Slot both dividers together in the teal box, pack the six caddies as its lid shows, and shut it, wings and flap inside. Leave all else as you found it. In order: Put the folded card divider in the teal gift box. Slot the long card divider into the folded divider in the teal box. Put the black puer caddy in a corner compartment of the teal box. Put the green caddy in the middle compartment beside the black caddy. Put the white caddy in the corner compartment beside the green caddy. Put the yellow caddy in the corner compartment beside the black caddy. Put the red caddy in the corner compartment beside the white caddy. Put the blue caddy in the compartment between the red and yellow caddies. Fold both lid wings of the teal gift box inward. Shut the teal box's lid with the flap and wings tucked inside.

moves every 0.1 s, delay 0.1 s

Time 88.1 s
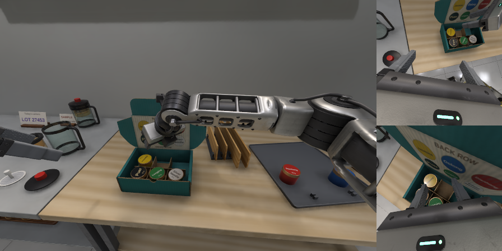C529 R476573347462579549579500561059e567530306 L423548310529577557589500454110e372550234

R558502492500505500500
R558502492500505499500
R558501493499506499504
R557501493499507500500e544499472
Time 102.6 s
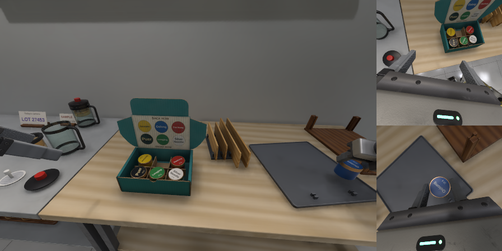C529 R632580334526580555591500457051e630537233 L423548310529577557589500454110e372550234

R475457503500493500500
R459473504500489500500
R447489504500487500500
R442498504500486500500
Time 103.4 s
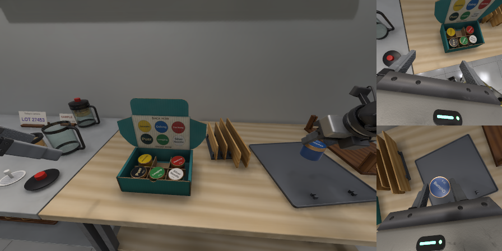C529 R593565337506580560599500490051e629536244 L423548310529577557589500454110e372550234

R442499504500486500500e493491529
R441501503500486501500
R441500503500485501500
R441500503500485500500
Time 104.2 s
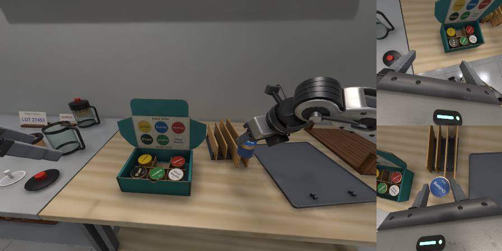C529 R543565340481580557595500532051e618531273 L423548310529577557589500454110e372551234

R443500505500489500500e467493536
R443499505500491500500e465494534
R443499506500492500500e461494532
R443500507501493500500
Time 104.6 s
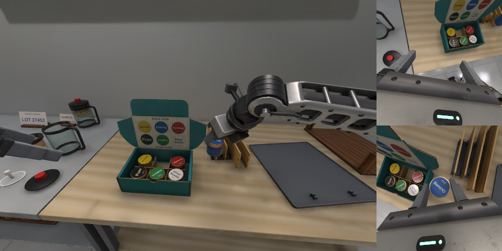C529 R518565342473580553589500546051e604528289 L423548310529577557589500454110e372551234

R444500507501494501500
R444500507500495501500
R445500508500496500500
R447504508500496500500
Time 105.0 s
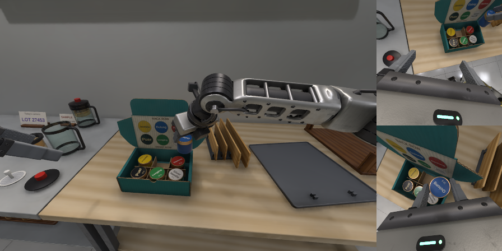C529 R493565345468580551584500554051e584527301 L423548310529577557589500454110e372550234

R453508507500496501500
R468511505
R483512503501499500500e484504503
R494510501e494501501
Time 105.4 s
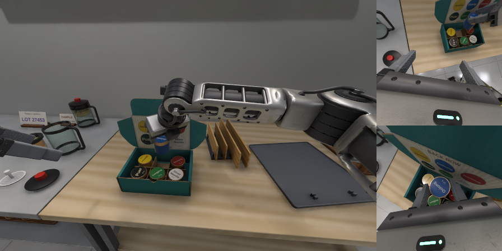C529 R477568348466580549582500557051e566528306 L423548310529577557589500455110e372550234

R498505500
R499502500
hold
R500501501
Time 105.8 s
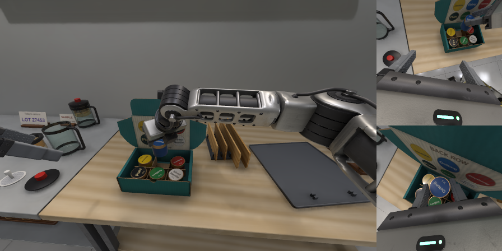C529 R475571348466580549582500557051e564529306 L423548310529577557589500454110e372551234

hold
hold
hold
R501509501
R501519503500499500500
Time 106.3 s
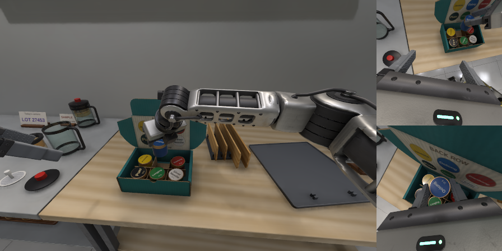C529 R475572348466580550582500557051e564529306 L423548310529577557589500454110e372551234

R501524502
R500523501
R500521500
R500518500
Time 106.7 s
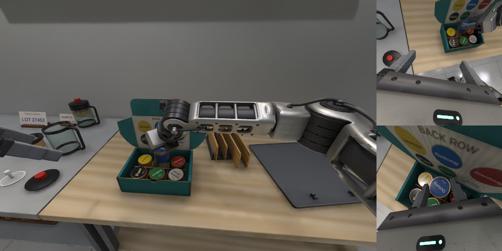C529 R475581349465580549581500558051e565534307 L423548310529577557589500454110e372551234

R500517500
R500516500
R500515500
R500513499
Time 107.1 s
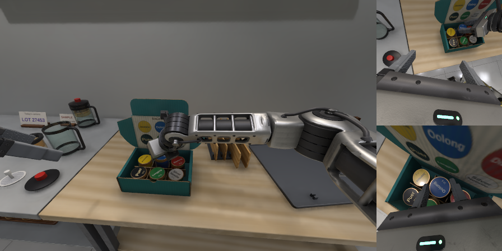C529 R475588349465580549581500558051e564538307 L423548310529577557589500454110e372551234

R500508499
R500503500500500500505
hold
hold
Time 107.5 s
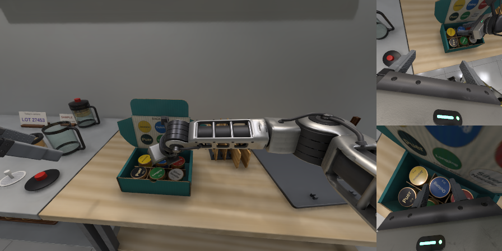C529 R475592349465580549581500558051e564540307 L423548310529577557589500454110e372551234

hold
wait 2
R500490500 L500500500500500500491
R500478500 L500500500500500500482
R501463499e501479500
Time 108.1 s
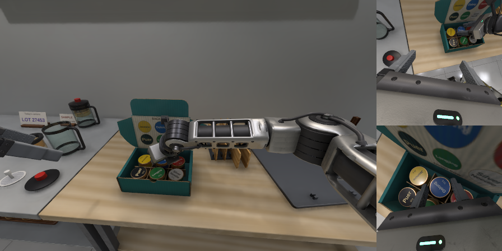C529 R475592349465580549581500558056e564539307 L423548310529577557589500454110e372551234

R504455498500498499496e507474498 L500500500500500500491
R514460495501491497500e516476496
R523470491502486495496 L500500500500500500491
R528478490502483494500
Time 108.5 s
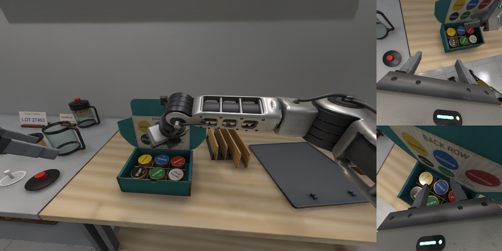C529 R478574348464580548578498563052e568530306 L423548310529577557589500454083e372551234

R529484488502482493496 L500500500500500500491
R530486489502482493500
R530485489502482494496 L500500500500500500492
R529486488502482494500
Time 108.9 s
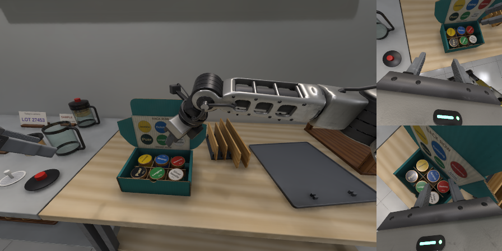C529 R490566343460582541559489580044e581526302 L423548310529577557589500454065e372551234

R529486488502482493496 L500500500500500500491
R530486489502482493500
R530486489502482493496 L500500500500500500491
R529486489502483494500
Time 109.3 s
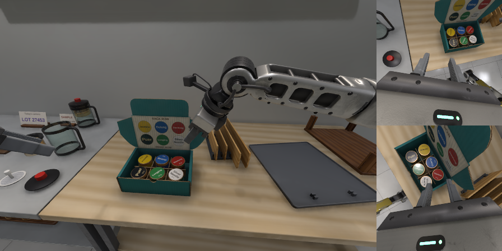C529 R503559338458585533534481592036e593525296 L423548310529577557589500454048e372551234

R527487489502484494500 L500500500500500500491
R521490492502487495500
R514494495501491497500
R507497497500496498500
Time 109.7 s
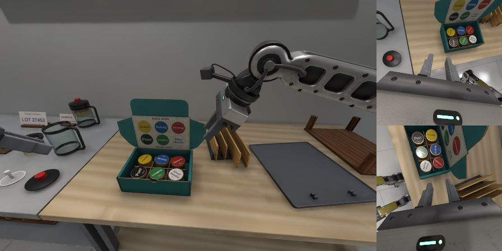C529 R514554334459587526511476597032e601524291 L423548310529577557589500454030e372551235

hold
hold
R499501501500500500500
hold
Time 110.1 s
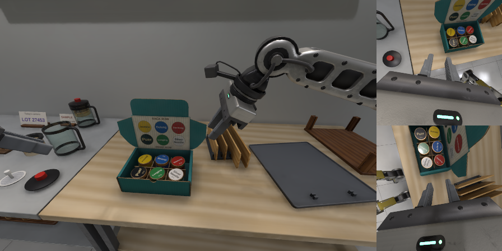C529 R516553333459588525507476597032e602524290 L423548310529577557589500454030e372551234

R500500500
hold
L500501502500501500500
L501502504500503500500e501502504
L501502506500505501500e502505509
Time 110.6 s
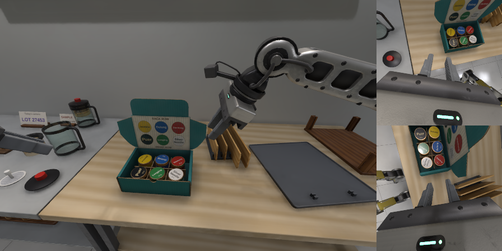C529 R516553333459588525507476597032e602524290 L423548310530577557589500454030e372551235

L502503508500507501500e503506512
L503503510500509501500e503505513
L505504511499511502500
L507505513500513503500
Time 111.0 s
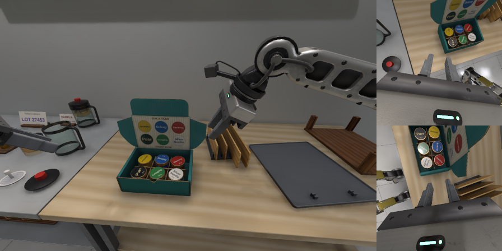C529 R516553333459588525507476597032e602524290 L424549314534577554584501445030e373553239

L509505515500515503500e505502520
L511505516501517504500e506498522
L513504517501518506500e507496525
L514504517501518507500e509494528
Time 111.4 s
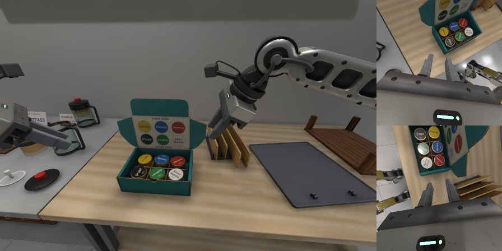C529 R516553333459588525507476597032e602524290 L428551320541579545569505428030e375553248

L515503517502519508500e509490527
L515502517502519509500e509487526
L513501516502519510500e509483524
L511501515502518511500e509480522
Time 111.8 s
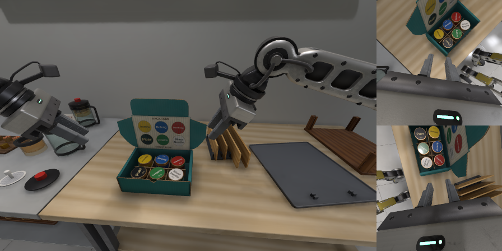C529 R516553333459588525507476597032e602524290 L434553326543583536548512413030e379550260

L510500514502517511500e510480521
L508499513502516512500e510478519
L505498511502514512500e509478516
Re500499500 L502497510501512511500e508480512
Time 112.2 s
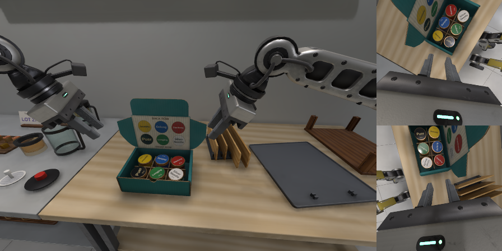C529 R516553333459588525507476597032e602524290 L438553333538589527521520404030e383541269

R500500500 L500496509501510509500e508481510
L500496507501508508500e507483508
L499497505501506507500e505487505
L498497504501504505500e504490504
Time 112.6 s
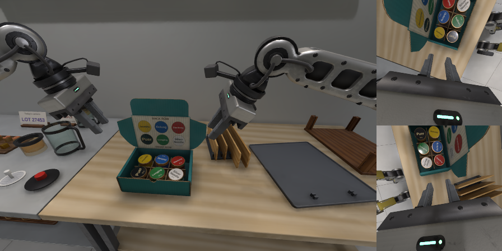C529 R516553333459588525507476597032e602524290 L439551337526594523499524403030e386533273

L498498503500503503500e502492501
hold
hold
hold
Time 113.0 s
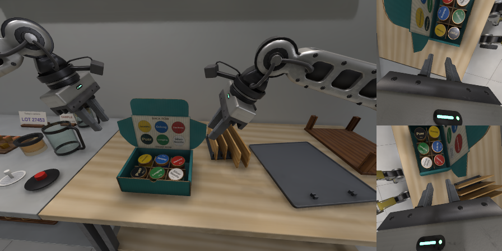C529 R516553333459588525507476597032e602524290 L438550339523595522493524403030e388529274

hold
R501501509497500500500 L501501508498500501500
R502501519494500500500 L502502518495500501500
R503502529491500501500e485499511 L502502530491500501500
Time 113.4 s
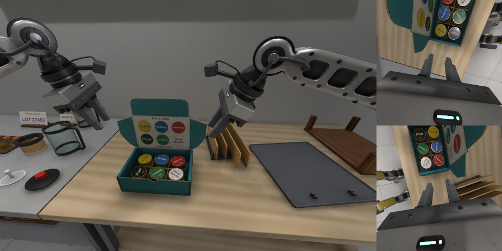C529 R516553336459589522507479597032e601524291 L439550341522596520493522403030e389529275

R502502534489500501497 L502502536489500501500
R502503534489501501500 L503502535489500501500
R502503531491501501500 L503503532491500501500
R500506524493501501495 L504507524493500501495
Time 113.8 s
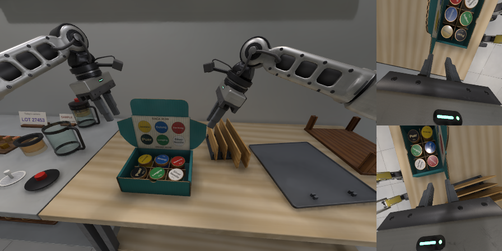C529 R517554349458590508507494600029e592524296 L440552355521598504493506400030e404525288

R495514515496500500500 L505515514496500501500
R492519508498500500495 L504520506498500500494
R492517503 L503519502
R493515501501500500496 L503516501501500500496
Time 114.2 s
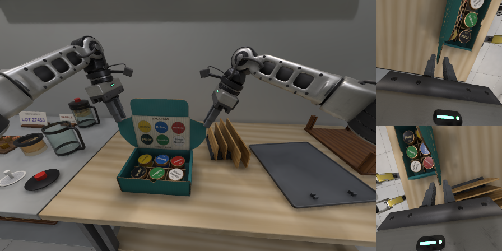C529 R515560355458591502507501600019e585527301 L442558360521598498492500400019e415525294

R494513500 L503514500
R496510500 L502511500500500500500
hold
hold
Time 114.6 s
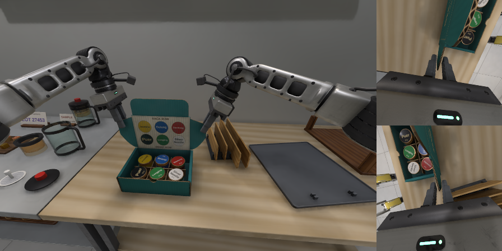C529 R513565355458591503507500600015e584529301 L443563360521598499492500400015e413528294

R500500500500500500495 L501500499500500500495
hold
L500500500
hold
R500500500500500500497 L500500500500500500497
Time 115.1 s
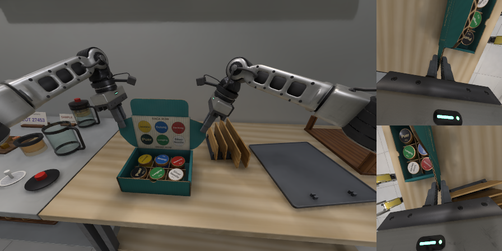C529 R513565355458591503507500600009e584529301 L443564360521598499493500400010e413529294

L500500500
R500500500500500500497 L500500500500500500497
hold
hold
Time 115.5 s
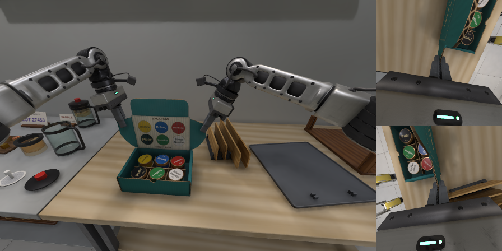C529 R513565355458591503507500600002e584529301 L443563360521598499492500400002e413529294

R500500500500500500504
hold
L500500500500500500504
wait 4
R500500499500503500500 L500500499500497500500
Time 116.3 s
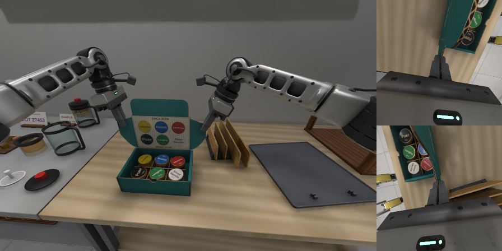C529 R513565355458591503507500600002e584529301 L443563360521598499493500400002e413529294

R499500498500507500500 L499500498500494500500
R499500496500511500500 L500500497500490500500
R499500495500514500500 L500500496500486500500
R499500494500516500500 L501500495500483500500
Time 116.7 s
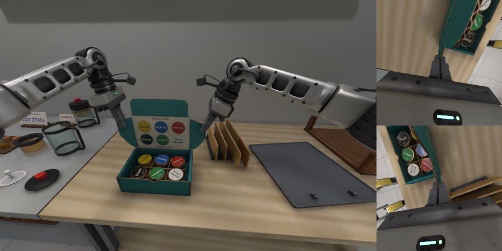C529 R513565354458591507517500599002e586529300 L443563360521598501501500400002e411529293

R498500493500517500500 L501500494500482500500
R497500493500518500500 L501500494500482500500
R497500493500518500500 L501500494500482500500
R497500494500518500500 L502500495500482500500
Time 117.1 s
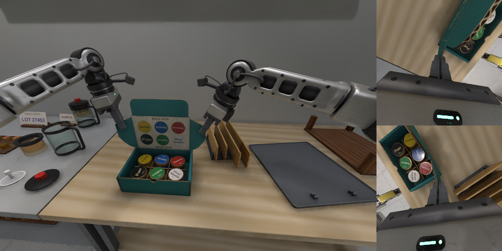C529 R512565352461590517537499593002e590527298 L443564358520598506523501403002e406530290

R496500494500518500500e500490498 L502500495500482500500
R496500495500519500500 L503500495500482500500
R495500495500519500500 L503500495500482500500
R495500495500518500500 L503500495500482500500
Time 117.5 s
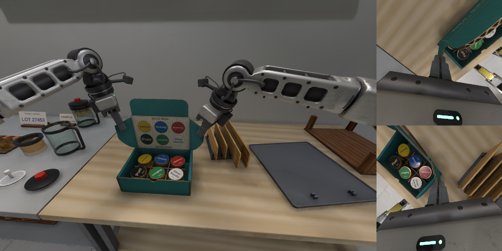C529 R510565349467590528563499577002e591524297 L444563355518598512551501414002e402531288

R495500495500518500500 L504500495500482500500
R495500495500518500500 L504500495500481500500
R494500496500518500500 L504500495500482500500
R494500496501518500500 L504500495501482499500
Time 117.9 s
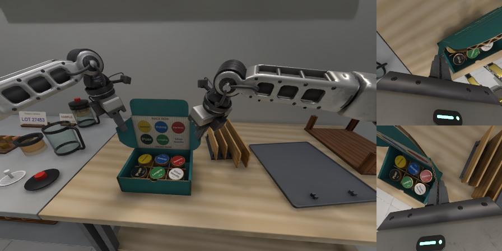C529 R508565347474590536580499560002e588521298 L445563353515598516570502428002e400531286

R494501495502518500500 L505501495502482499500
R494501494503518500500 L505501494503482499500
R493501494503518501500 L505501494504483499500
R493502495504517501500 L504502494504483498500
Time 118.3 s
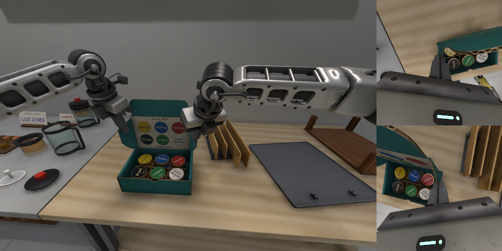C529 R506565345486588545594498534002e583518299 L447564351510597523588502453002e398531285

R493502495505517501500 L505502494505483498500
R493502495505517501500e481492504 L505502494505483498500
R493502495505517502500e480491503 L505502495505483497500
R493503495506516502500e480495503 L505503494507484496500
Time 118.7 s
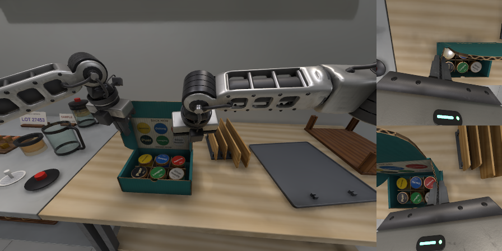C529 R503567343497585553600498508002e575515301 L449565348505595532597503476002e396531283

R494505494509515502500 L504505492509485496500
R495507492512511501500 L502507490512489496500
R497509490515507500500 L501509489515493497500
R498511490516503499500 L500510488516497498500
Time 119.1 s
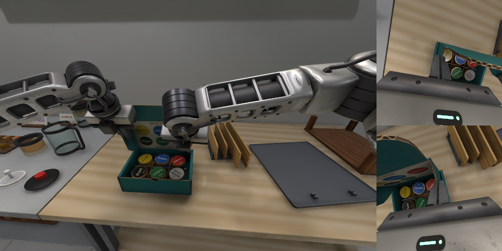C529 R500569340507576564599502487002e567514303 L451566345502589545600499497002e392533280

R499512490517501498500 L499511488517499498500
R500512491516500498500 L499512489516500498500
R500510492514500498500 L499511491514501499500
R500508495510500499500 L499509493510501499500
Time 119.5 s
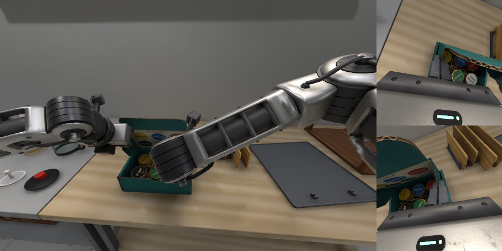C529 R499573336509557582599504486002e561516304 L451571340503574567600497499002e385539272

R499505497506500499500 L499506495506500499500
R500503498503500499500
L500502499
hold
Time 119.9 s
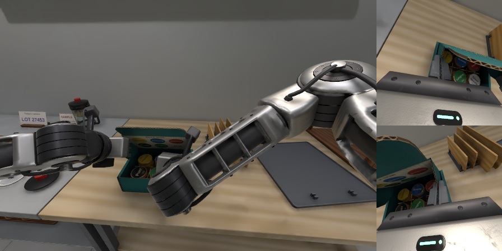C529 R499576334509548588599505487002e556518305 L450573338503566575600496499002e383542268

hold
L500501500499500500512
hold
hold
L500500500
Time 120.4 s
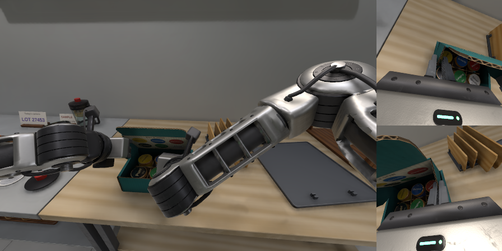C529 R499576334509548587599504487002e556518305 L450573338503566575600497499014e383542268

L500496496
L499490488
L497481484500503500506
L494475485500507502500e489485483
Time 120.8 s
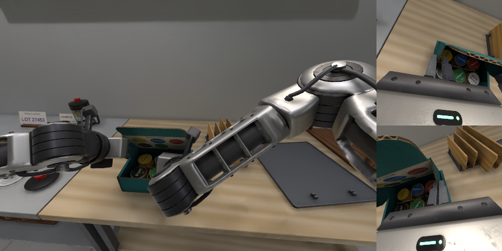C529 R499576334509548587599504487002e557518305 L450571336504567574600496498014e382541267

L490473491500512505504
L488473497500515507500
L486473500500517507503
L486473502501518507500
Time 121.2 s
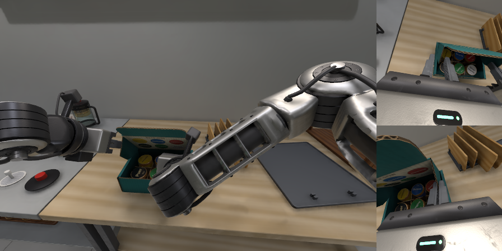C529 R499576334509548587599504487002e556518305 L447561332511567573598503483024e377536259

L488475502501518507504
L491477503500518507500
L498480505500518507504
L506486507500518507500
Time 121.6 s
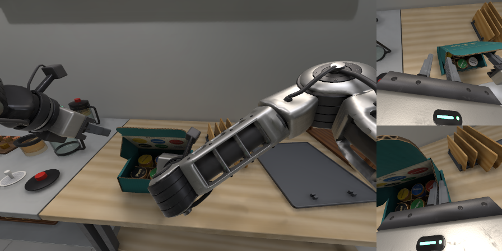C529 R499576334509548587599504487002e556518305 L442550332523568569590512458031e375533252

L512490508500518508504
L514491509501518508500
L515491509501518507503
L514492509500518507500
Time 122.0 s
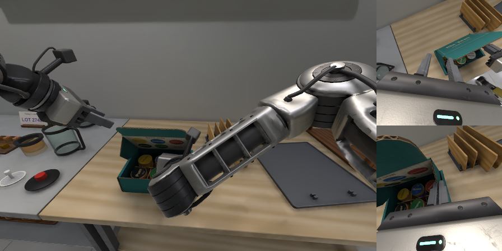C529 R499576334509548587599504487002e556518305 L446544336533571562573522435039e377531257

L514492508500518507504
L514492508501518507500e511491517
L515493508501518507503
L517494508500517507500
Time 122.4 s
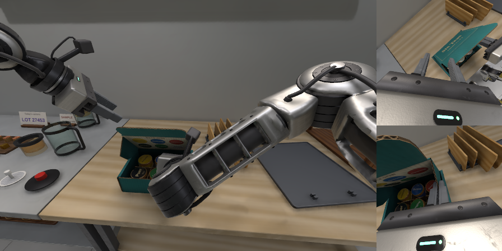C529 R499576334509548587599504487002e556518305 L452541339541575552551528419046e381529265

L520498506500517507500
L524502504501518507500
L527506502501518507500
L529508501500518508500
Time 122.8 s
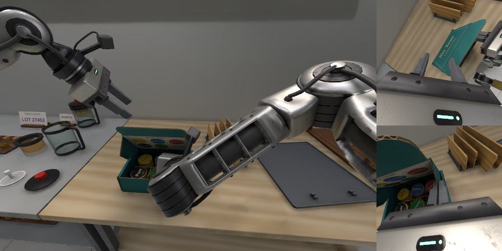C529 R499576334509548587599504487002e556518305 L459539342545579542528532410049e388526274

L528509500500516507500
L525509499500514506500
L520511495500510504500
L516512489500505502500
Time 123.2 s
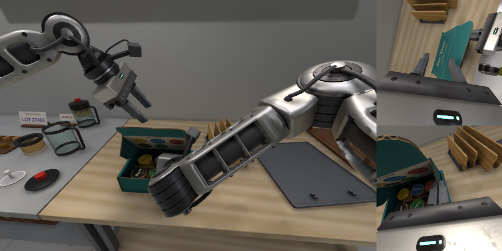C529 R499576334509548587599504487002e556518305 L471543342545584531501534406049e397525283

L511515484
L505516483
L502520485
L502524488
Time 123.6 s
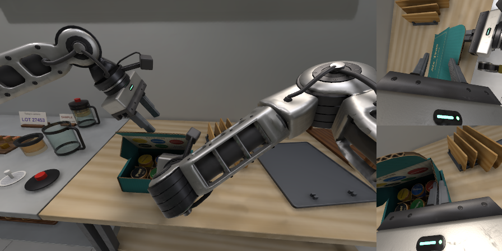C529 R499576334509547588599505487002e556518305 L477549336545585528493535406049e397527283

R499499501499500500500 L502526491
L502525494
L501519496
L500511498
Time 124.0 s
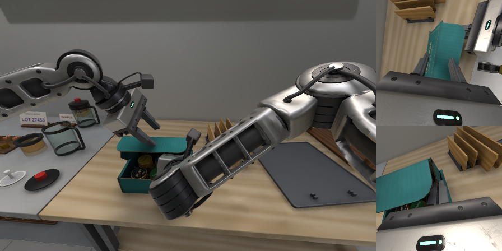C529 R499576334509547588599505487002e556518305 L477558333545585528493535407049e394532281

L500505499
L500503499500500500500
L500503500
hold
